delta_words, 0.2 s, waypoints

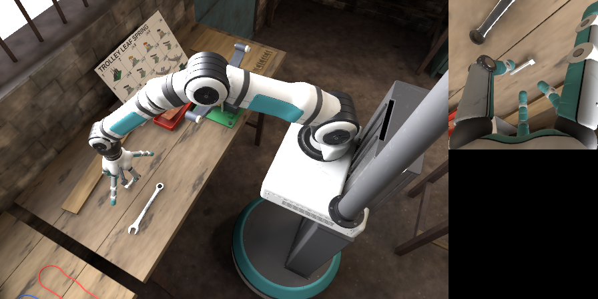R -366 1000 520, 1 100 0, -88 1 48, 59, tips 0 -37 147, 112 -36 130, 22 31 147, -23 30 147, -112 -36 130. Base. Camera 1923, 0 85 53, 100 0 0

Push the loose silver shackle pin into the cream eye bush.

R down 22 tipaway 0t500500500i502500499m500500500r500501500l500500500 B500500500
